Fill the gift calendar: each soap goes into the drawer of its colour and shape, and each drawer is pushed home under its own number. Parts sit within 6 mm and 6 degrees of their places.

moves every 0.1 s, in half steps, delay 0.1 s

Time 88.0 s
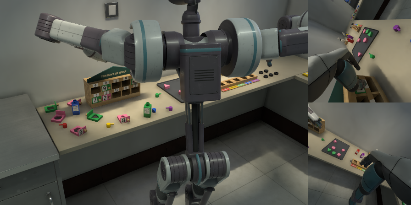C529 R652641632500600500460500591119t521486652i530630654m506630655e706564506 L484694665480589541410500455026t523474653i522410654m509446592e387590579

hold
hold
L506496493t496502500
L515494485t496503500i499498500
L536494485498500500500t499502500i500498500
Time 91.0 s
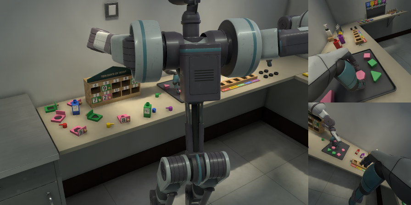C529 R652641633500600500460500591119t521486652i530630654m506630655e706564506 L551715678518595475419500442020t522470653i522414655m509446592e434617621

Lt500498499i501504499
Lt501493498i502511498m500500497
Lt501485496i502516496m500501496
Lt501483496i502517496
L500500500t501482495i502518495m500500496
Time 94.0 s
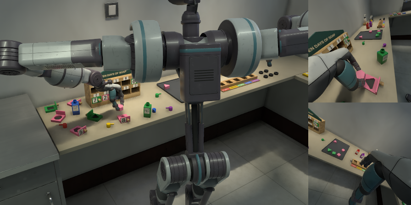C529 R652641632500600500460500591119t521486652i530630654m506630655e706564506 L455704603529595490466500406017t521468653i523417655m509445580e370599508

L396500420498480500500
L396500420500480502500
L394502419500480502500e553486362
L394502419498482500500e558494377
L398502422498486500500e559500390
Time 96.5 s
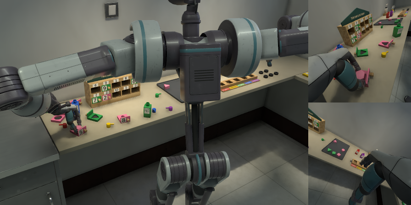C529 R652641633500600500460500591119t521486652i530630654m506630655e706564506 L406715566530595497492499400020t521471653i523415655m509445580e391601448

Lt500506500i499494500m500500504
Lt500505500m500500507
Lt500502500i499497500m500500507
Lm500500508
L500488498m500500506
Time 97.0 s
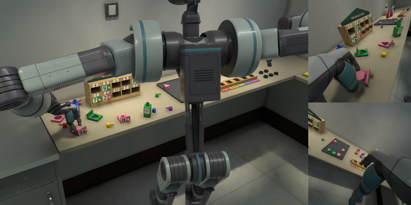C529 R652641633500600500460500591119t521486652i530630654m506630655e706564506 L406715566530595497492499400028t521475653i522409655m509446587e391601448

L500472498m500500505
L506466499502512511500t500504500i500496500e509488486
L513470498505526524500t500507500i500493500
L522480492509538537500t500510500i500490500
L528492485512546543500t500508500e506478489
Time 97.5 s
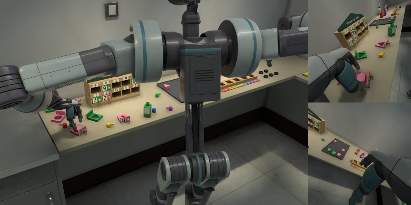C529 R652641632500600500460500591119t521486652i530630654m506630655e706564506 L407708565519598496480500402034t521479653i522404655m509446592e393599445

L530498482515550544500e512484482
L531500480520548541500e519490475
L528500481518538532500
L521500486514526521500t500501500
L512500492508514510500
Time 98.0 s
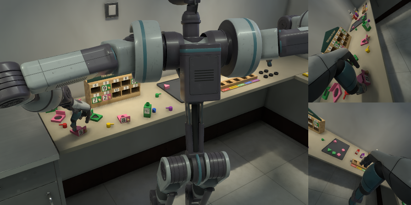C529 R652641632500600500460500591119t521486652i530630654m506630655e706564506 L414707561483598512443500418043t521486653i522399655m509446593e397594440

hold
hold
hold
hold
hold
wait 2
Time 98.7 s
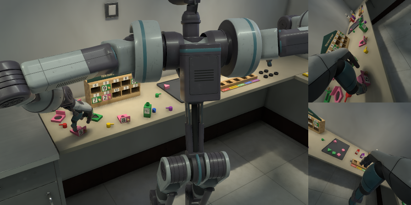C529 R652641632500600500460500591119t521486652i530630654m506630655e706564506 L414708561482597514441500419044t521486653i522399655m509446593e397593440

L500512500
L498526500e492512509
L498538500500500502500e489518514
L500542500t500498500i500501500e488522518
L500536500t500494500i500505500e489516514
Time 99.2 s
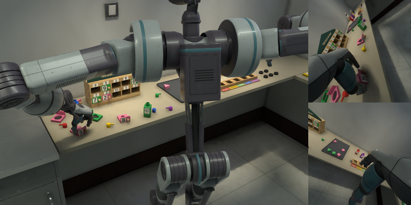C529 R652641632500600500460500591119t521486652i530630654m506630655e706564506 L414713561481597513441500419044t521486653i522399655m509446593e396595441

L500524500t500491500i500508500e494512509
Lt500489500i500511500
L500504498t500498500i500502500
Lt500490499i501511499m500500498
Lt502480496i503521496m500501496
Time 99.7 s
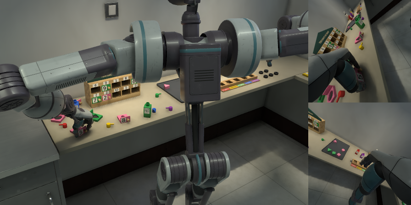C529 R652641632500600500460500591119t521486652i530630654m506630655e706564506 L414718561481597514441500419033t521479653i521405655m509446592e394598444

Lt502472494i504528493
Lm500500496
Lt502471494i504529493m500500496
Lt502471493m500500496
Lm500500496
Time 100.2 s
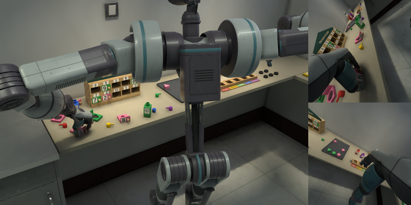C529 R652641633500600500460500591119t521486652i530630654m506630655e706564506 L414718561481597513441500419030t521477653i522408655m509446586e394598444

Lm500500496
L500498500
L502486502m500500496
L503470505
L513454517e508496489
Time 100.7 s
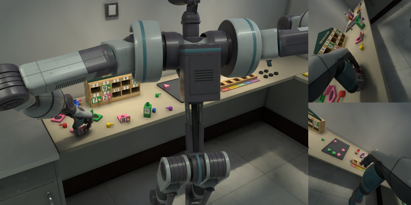C529 R652641633500600500460500591119t521486652i530630654m506630655e706564506 L414716561481597513441500419030t521477653i522407655m509446581e394597443

L523450529500502500500m500498499e503506496
L532458545500504500500e489520516
L539472559500508500500e472528539
L553484578500512500500e452536574
L565492593500514500500e438538604
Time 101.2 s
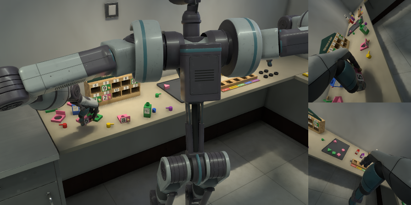C529 R652641632500600500460500591119t521486652i530630654m506630655e706564506 L422706571482597514438499422031t521477653i522407655m509444579e392600446

L575494601500516500500e428528630
Re500502500 L580494598500516498500e430510651
L578500585500514498500e440492655
L572498576502512498500
L570500569502514500500
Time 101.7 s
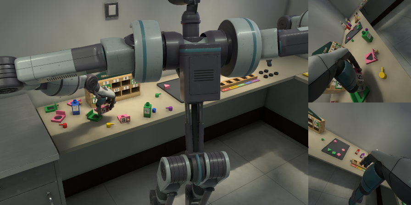C529 R652641633500600500460500591119t521486652i530630654m506630655e706565506 L443705598484597516427499431031t521477653i522407655m509444579e373603488

L569500571500514500500
L572500576500514498500e488472667
L577500583500514498500e500488659
L582502588500516498500e512512651
L579500594502514498500e520518641
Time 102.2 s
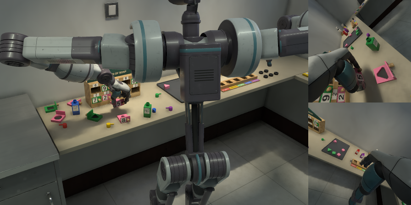C529 R652641633500600500460500591119t521486652i530630654m506630655e706564506 L460705617486597518420499440031t521477653i522407655m509444579e369597523

L569504590502512498500e529518628
L551504580502508498500e528508604
L531510566e523506576
L509514545500502500500e515506546
L496512530e508504522
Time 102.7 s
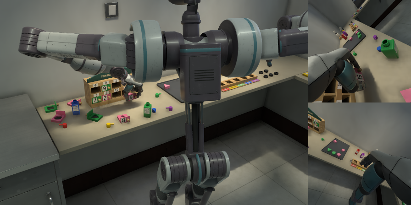C529 R652641633500600500460500591119t521486652i530630654m506630655e706564506 L474707637488598519416500446031t521477653i522407655m509444579e376600555

L491506513e503504505
L495502503
L498502498502500500500
hold
hold
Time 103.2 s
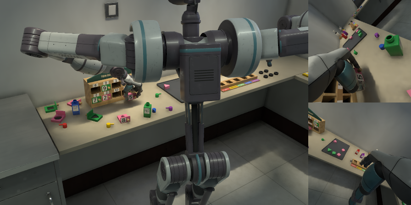C529 R652641632500600500460500591119t521486652i530630654m506630655e706565506 L473708640488597519415500447031t521477653i522407655m509444579e377601558

hold
L497500505505500503500
L493500513511502506500
L487502522509502504500
L482502529
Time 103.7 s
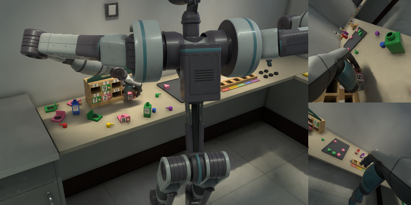C529 R652641633500600500460500591119t521486652i530630654m506630655e706565506 L472708642486596524415500447031t521477653i522407655m509444579e376602557

L476504536502500500500
L476506540e508482522
L476506538e508482522
L481502531
L488502518
